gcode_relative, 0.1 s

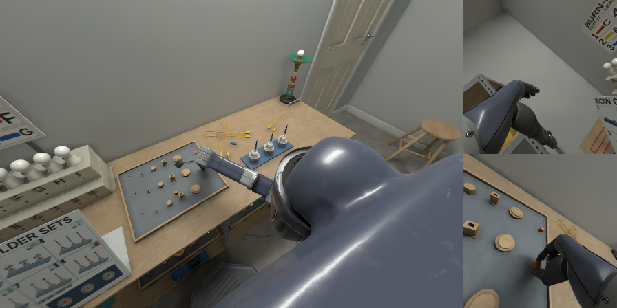R 544 -282 47, 0 0 -100, 89 -45 0, 0, tips 14 35 124, 16 58 125, 6 44 69, -10 40 61, -21 39 55. L 398 458 392, 34 71 -62, -45 -46 -77, 96, tips 15 12 123, 21 -106 124, 4 -106 125, -13 -107 122, -28 -104 102. Base. Head -43 49. Camera 90 -53 717, 48 -45 -76, -68 -73 0

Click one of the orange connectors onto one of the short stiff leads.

T1 G91 G1 X-6.6 Y-18.5 Z10.7 A0.0 B-0.1 C-2.9 S0.0
T1 M100 (little) -0.2 0.1 -1.2
